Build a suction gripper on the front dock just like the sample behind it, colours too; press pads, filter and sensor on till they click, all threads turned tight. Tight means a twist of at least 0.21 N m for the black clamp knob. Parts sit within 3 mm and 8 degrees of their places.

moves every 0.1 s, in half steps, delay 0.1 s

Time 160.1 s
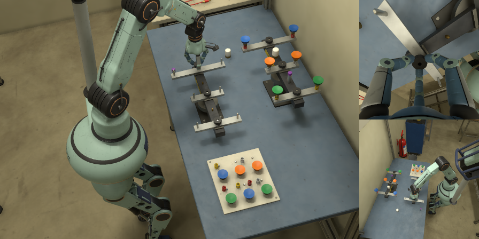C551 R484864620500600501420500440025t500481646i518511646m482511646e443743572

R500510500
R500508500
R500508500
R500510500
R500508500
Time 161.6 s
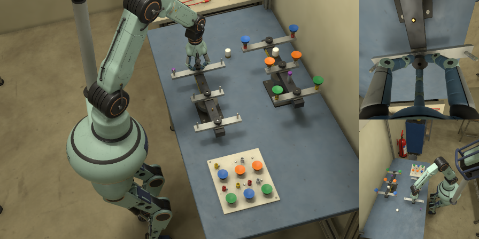C551 R484867620500600501414500551025t500481646i518511646m482511646e444744573

R498504499500606500500
R498504499500604500500
R497504501500604500500
R497504501500604500500
R497504501500604500500
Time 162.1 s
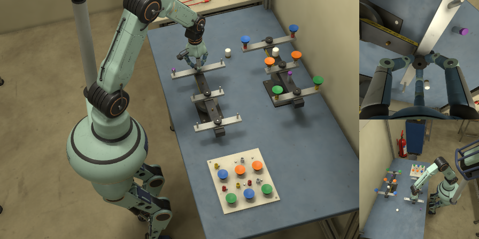C551 R484867620500600500494500600025t500481646i518511646m482511646e444744573

R499504502500604500500
R499504502500604500500
R499504502500606500500
R499504502502606501500t500517491i471489483
R499504502502604501500
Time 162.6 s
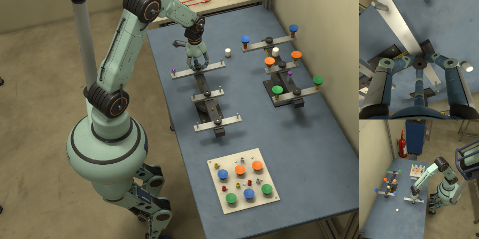C551 R484867620500600500579500561025t500481646i518511646m482511646e444744573

R499504502500606500500
R501504503500606500500
R502504501500604500500
R502504501500602500500
R502504501502604501500
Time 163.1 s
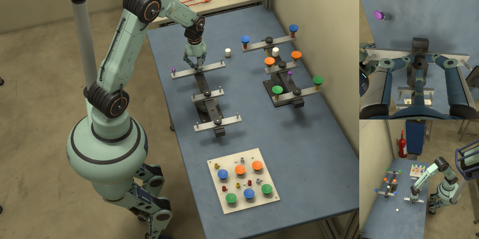C551 R483867620500600500595500469025t500481646i518512646m482511646e444744574

R502504501502606501500
R502504501500604500500
R500504500500604500500
R500504500500606500500
R501504498500606500500
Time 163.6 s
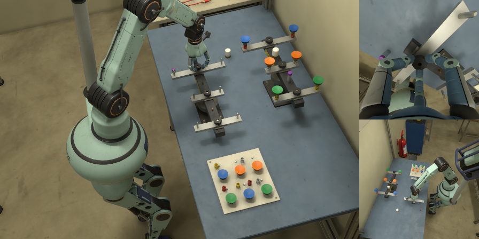C551 R484867620500600500528500404025t500481645i518512646m482511646e444744574

R501504498500604500500
R500504500500598500500
R500504500500560500500
R500504500500522500500
hold
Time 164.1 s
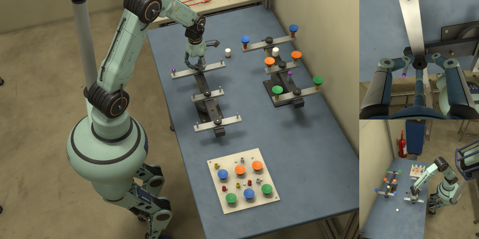C551 R484867620500600500454500411025t500481645i518512646m482511646e444744574

hold
R498504499t500512494i478490488m523490488
R497504498500496500500t500504498i492497497m508496497
R497504498500490500500t500499500i501501500m499500500
R498504499500476500500t500498500i502502500m497502500
R498504499500442500500t500496500i504503500m496503500
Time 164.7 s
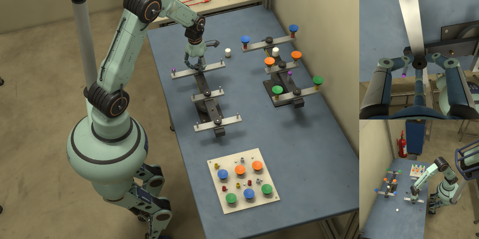C551 R484867620500600500457500410028t500479646i519512646m481511646e444744574

R498502499500410500500m497503500
R500500500500394500500i502501500
R502500501500390500500t500498500
R500500500500392500500i501500500m499500500
R500500500500392500500t500498500m499500500
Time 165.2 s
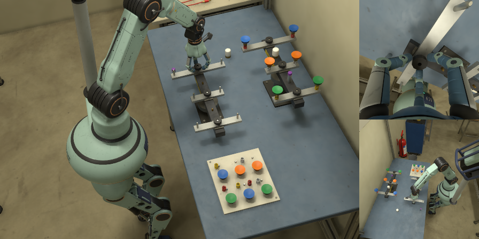C551 R484867620500600500535500406037t500475646i523514646m477514646e444744574

R500500500500390500500
R501500498500390500500
R501500498500392500500t500499501
R500500500500392500500
R499500502498390499500
